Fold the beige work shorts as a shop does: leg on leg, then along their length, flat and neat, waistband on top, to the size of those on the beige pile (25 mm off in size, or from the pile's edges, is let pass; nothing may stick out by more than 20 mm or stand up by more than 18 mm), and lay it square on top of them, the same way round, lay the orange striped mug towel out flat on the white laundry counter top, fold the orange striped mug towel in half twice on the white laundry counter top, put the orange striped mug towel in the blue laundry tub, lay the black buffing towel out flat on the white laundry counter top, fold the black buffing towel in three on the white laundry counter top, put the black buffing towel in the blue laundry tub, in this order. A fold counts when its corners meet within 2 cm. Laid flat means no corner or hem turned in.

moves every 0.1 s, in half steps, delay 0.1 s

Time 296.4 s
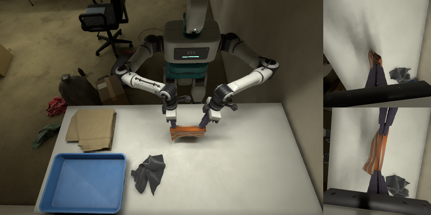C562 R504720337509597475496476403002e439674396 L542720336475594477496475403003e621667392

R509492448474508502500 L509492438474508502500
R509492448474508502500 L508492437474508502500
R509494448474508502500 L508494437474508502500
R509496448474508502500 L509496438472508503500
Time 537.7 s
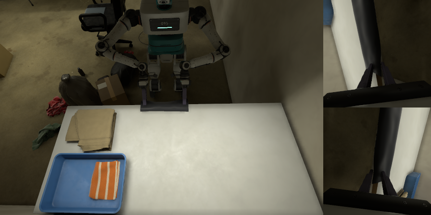C562 R454764401499571429499429429030e387698475 L525764400499571430501570571030e595718477

R498504501 L502502499503500500490
R499502498503500500490 L500500497503500500490
R498504501503500500496 L500502500504500499497
R499500498503502500490 L502498499503500500492e501490494
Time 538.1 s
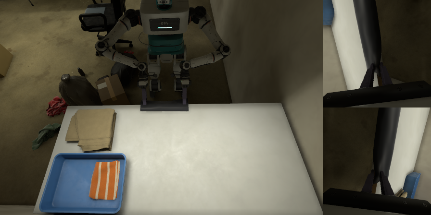C562 R454763400500571430500430429021e386697475 L525763400499571430501570571021e595717477

R499498498503502500495 L502496499
R498498501503500500497 L500494497502500499497
R498494501 L500492497
R499494498502500499497 L499492498500500500497
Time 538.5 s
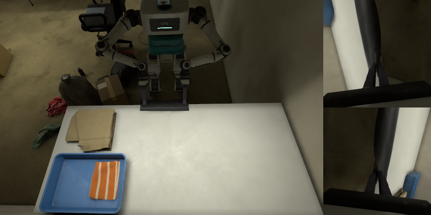C562 R454762400499572430500430428011e387697475 L525762399499572431501570572010e595716476

R500494497 L499492498
R500494497500500500487 L500496497
R500494497 L500496497
R500494497 L500496497
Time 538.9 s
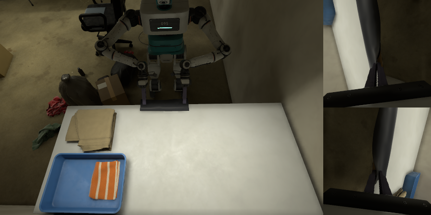C562 R454761400499572430499430428013e386696475 L525760399499572430501570572005e595715476

hold
L499500498500500500495
hold
R500500500 L500500500
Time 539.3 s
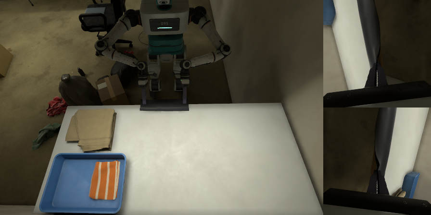C562 R454760399499572430499430428003e386696475 L525760398499572430501570572004e595715476

hold
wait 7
R499494496 L501492494
R500484490 L500484490
R500474483 L499474486
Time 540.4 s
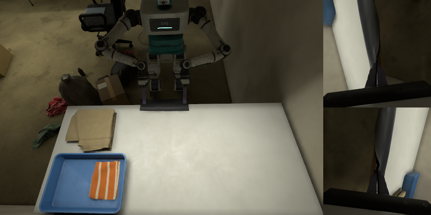C562 R454759399499572430499430428003e386695475 L525759398499572430501570572003e595714475

R500468480 L500466480
R500464480 L502462479
R500460483 L501462482
R500458483 L500458483
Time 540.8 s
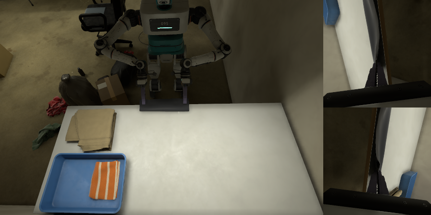C562 R453752395499572431499431428003e387692474 L525752394499572431501569572003e594712473

R500458483 L500458483
R501460484 L500460483
R501462484 L501462484500498500500
R500468483 L501466484e490478487
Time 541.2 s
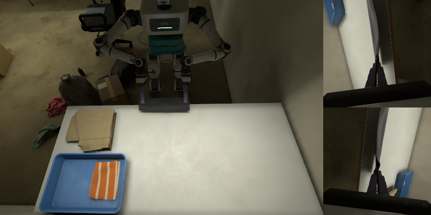C562 R454743391499572431499431428003e388688473 L525743390499572431501569572003e592708471

R497470480500498500500 L501472484500496500500e490478487
R497474480500494500500 L496474485500496500500
R496476478500494500500 L494476485500494500500
R490474477500494500500 L491474484500494500500
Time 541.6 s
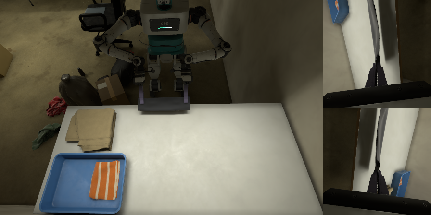C562 R453737387501572431501431428003e388685473 L525737387501572431499569572003e590703468

R490474477500494500500 L491476484500494500500
R486476475500494500500e497482502 L486476485500494500500e487494492
R484478475500494500500 L484476485500494500500e470484483
R481478474500494500500 L481476484500494500500
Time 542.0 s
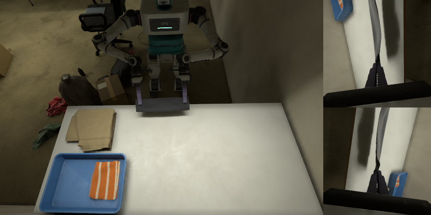C562 R452732383504573431504431428003e388682473 L523732384503573431496569573003e585701465

R480478473500494500500 L478478484500494500500
R478478471500494500500 L476480485500494500500
R477480472500496500500 L475480486500494500500
R473482470501496502500 L472482486500494500500
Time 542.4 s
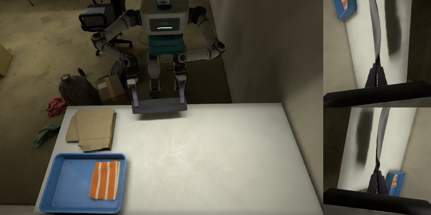C562 R447726376507573432508432427003e387680474 L518726380507573432492568573003e577697461

R472484469500494500500 L469484486500494500500
R470484470500494500500 L468486484500494500500
R466486468500494500500 L466486485500494500500
R466488465500494500500 L463488488500494500500
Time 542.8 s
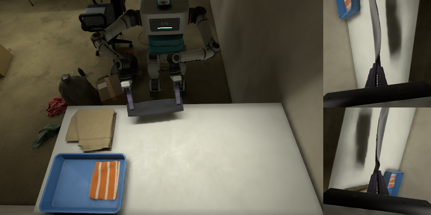C562 R440723369510574433510432427003e387679474 L511723377510574433489568573003e567694458

R465492466500494500500 L462490486500494500500
R462492466500494500500 L459490486500494500500
R462494466501496502500 L460494487500496500500
R468496471500496503500 L467496490498496501500
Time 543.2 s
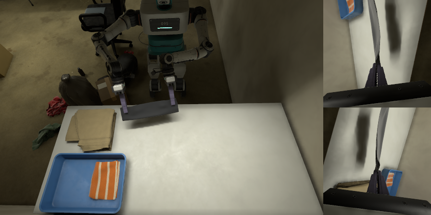C562 R432720362513574434514433427003e389680473 L503720374513574434486567573003e555690457

R479498478 L477498492
R487500490 L488498497500498500500
R495500496500500500500
L500500500
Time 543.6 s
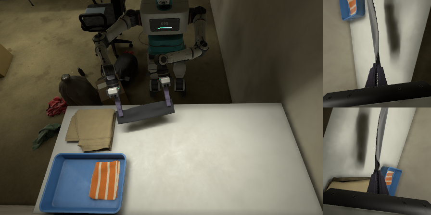C562 R427720357514574434516433428003e391680471 L498720372514574434484567572003e548689457

hold
hold
hold
hold
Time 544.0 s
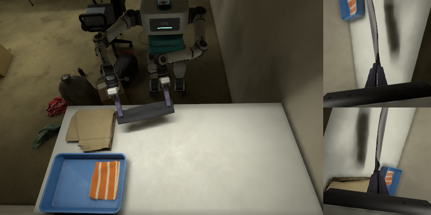C562 R427720357514574434516433427003e391680471 L497720372515574434484567572003e548689457

B502500496
B505500485
B510500472
R496500501 L496500501 B515499460
B519499449
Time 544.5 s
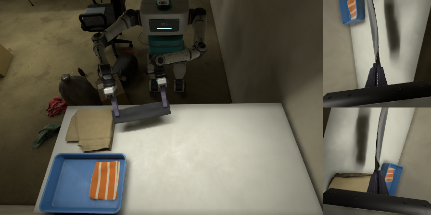C562 R418720358511574434513433427003e388680473 L490720370511574434487567573003e544689452

L496500498 B522499440
R497500500 L497500500 B524499433
L498500501500502500500 B526498429
R498502501 B527498427
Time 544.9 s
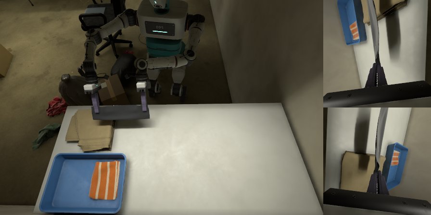C562 R384720365499574433499433426003e375680484 L457720365500574433500567574003e525688436

B526498427
B525498430
B523499436
B521499443
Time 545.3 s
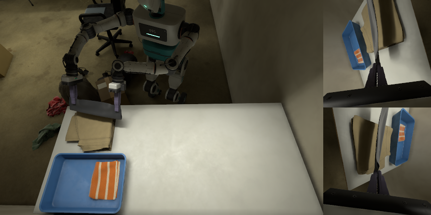C562 R349720380486574434485433427003e362680501 L420720365486574435516567573003e498689420

B517499452
B513499464
R502498499 L502498499 B508500477
B504500490
